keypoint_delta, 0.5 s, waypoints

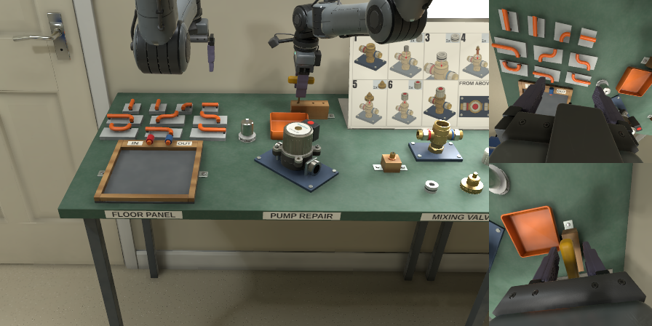R 162 608 1271, -4 100 3, 2 -3 100, 47. L -141 515 1218, 0 100 0, 100 0 -1, 94. Base. Camera 701, 0 56 83, 100 0 0

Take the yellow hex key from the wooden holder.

R499506500501500507500500495 L500500500 B500500500
